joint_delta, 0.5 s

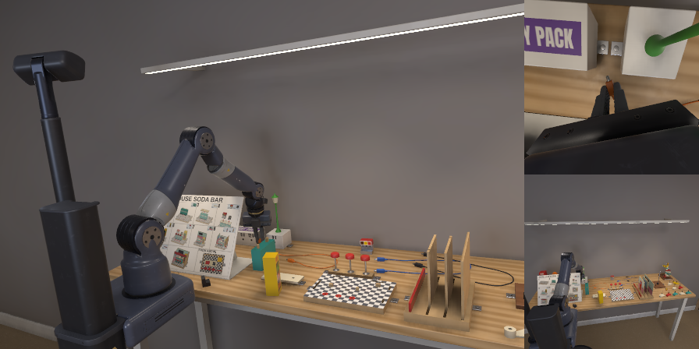R joints 12 52 76 9 43 -39, 604 -93 48, 18 7 -98, 36 -93 0, 11. Torso joints 592. Base. Camera -823 -947 618, 86 49 -18, 48 -87 -10

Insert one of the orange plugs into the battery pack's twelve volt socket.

R457455563432462798489 B500500500
